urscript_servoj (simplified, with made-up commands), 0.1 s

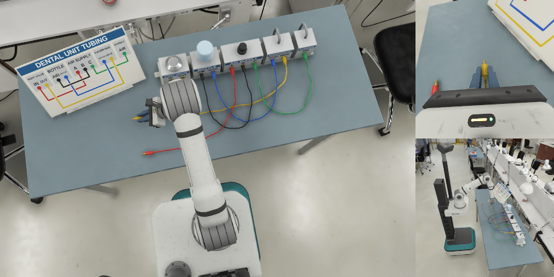R joints -7 53 116 -86 -50 15, 527 228 50, 9 78 -62, 99 -12 -1, 14. Torso joints 524. Base. Camera 108 18 1367, 21 -3 -98, -16 -99 0
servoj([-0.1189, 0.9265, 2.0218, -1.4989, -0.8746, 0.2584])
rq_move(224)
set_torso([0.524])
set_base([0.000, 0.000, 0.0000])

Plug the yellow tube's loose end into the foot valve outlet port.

servoj([-0.0891, 0.8671, 2.1028, -1.3533, -0.8546, 0.2267])
rq_move(255)
